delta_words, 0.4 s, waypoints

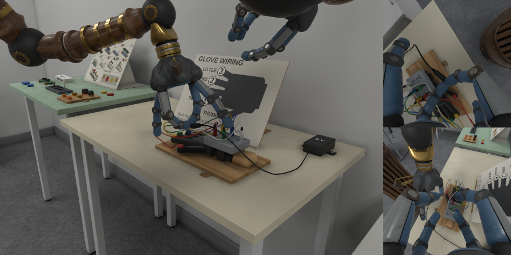R 128 40 728, -67 65 34, 73 54 42, 56, tips 0 -37 179, 38 0 179, 0 38 179, -38 0 179. L -7 242 698, 25 95 -17, -60 2 -80, 0, tips 0 9 162, 117 0 177, 0 -8 162, -117 0 177. Base. Camera 373, 0 33 94, 100 0 0

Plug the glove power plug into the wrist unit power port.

R near 1 open 1t500500500i500500500m500500500r500500500 L left 2 up 44 away 66 tipnear 9 ccw 6 tipright 13t500494495i499500500m500509494r501500500 B500500500
